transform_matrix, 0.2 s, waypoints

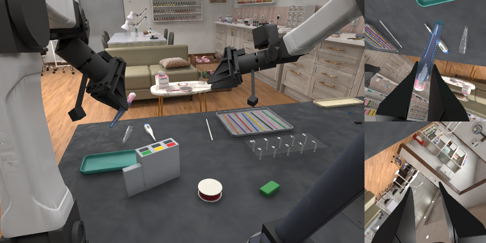R 498 -106 148, 49 83 -26, -56 53 63, 39. L 426 182 139, 31 -59 -75, 67 69 -27, 22. Camera -164 184 367, 87 -24 -43, -28 -96 -3
right matrix: -0.665 -0.561 0.493 0.498 0.165 0.533 0.830 -0.106 -0.728 0.633 -0.262 0.148; gripper: 0.039
left matrix: -0.679 0.667 0.308 0.426 0.413 0.693 -0.591 0.182 -0.607 -0.274 -0.746 0.139; gripper: 0.022

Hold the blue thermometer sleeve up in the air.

right matrix: -0.609 -0.661 0.439 0.482 0.155 0.443 0.883 -0.093 -0.778 0.606 -0.168 0.159
left matrix: -0.595 0.756 0.272 0.415 0.454 0.596 -0.662 0.171 -0.663 -0.271 -0.698 0.145; gripper: 0.018
